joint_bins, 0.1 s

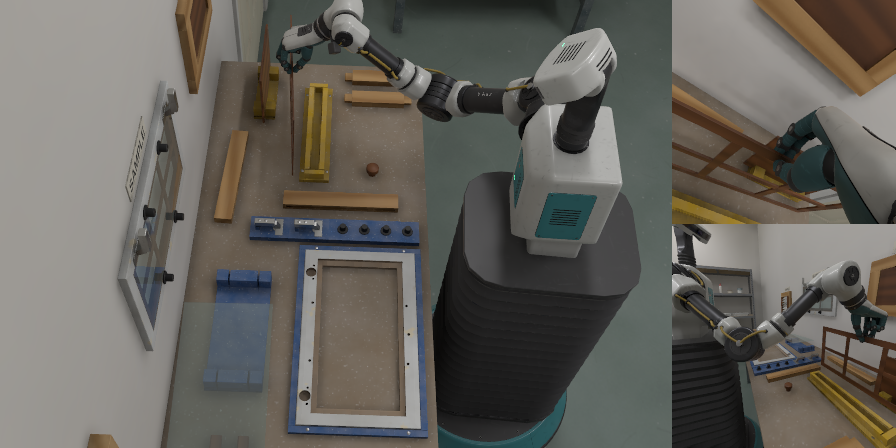R joints 44 31 89 32 -86 -1, 610 -419 240, 14 1 -99, 99 2 14, 0, tips 15 43 123, 23 56 125, 6 58 124, -9 40 61, -21 40 55. Torso joints 328. Base. Camera 396 1035 1657, 3 -57 -82, -99 -10 3

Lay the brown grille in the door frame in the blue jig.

128 126 135 126 121 130 2 128 128 128 128 128 128 128 128 128 128 128 127 128 128 127 128 128 128 128
